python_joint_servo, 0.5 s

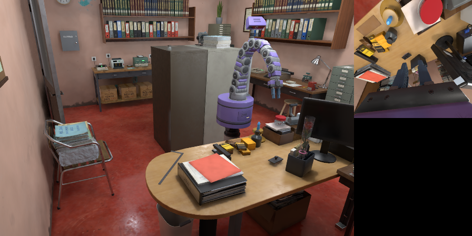R joints 2 2 -3 28 -3 12 23, 528 -38 377, 40 -14 -90, 35 94 1, 28. Torso joints 74. Base. Camera 1819 -1421 887, -85 37 -37, 40 92 0
arm.servo_j([0.028, 0.044, -0.060, 0.488, -0.044, 0.212, 0.398])
arm.gripper.move(0.028)
torso.move(0.074)
base.move(0.000, 0.000, 0.000)

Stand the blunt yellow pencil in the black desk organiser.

arm.servo_j([0.018, 0.045, -0.068, 0.486, -0.038, 0.215, 0.409])
base.move(-0.019, 0.079, 0.065)
